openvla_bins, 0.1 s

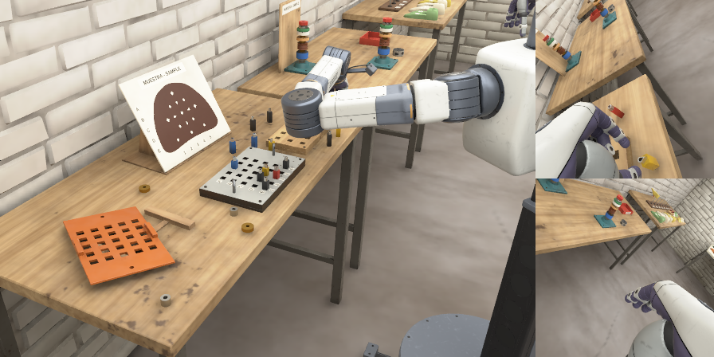R 770 -468 1649, -1 87 49, 2 -49 87, 96, tips 15 -12 123, 21 106 124, 4 106 125, -13 107 122, -28 104 102. L 227 -212 1679, 0 87 49, -20 48 -86, 14, tips 15 -26 125, 15 -67 126, 7 -43 73, -10 -40 66, -22 -40 59. Base. Camera 726, 0 -87 -49

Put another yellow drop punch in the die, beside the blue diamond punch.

128 128 128 128 128 128 255 128 128 128 128 128 128 128 128 128 128 128 128 128 128 128 128 130 129 128 128 128 36 128 128 128 128 128 128 128 128 128 128 128 128 128 128 128 128 128 128
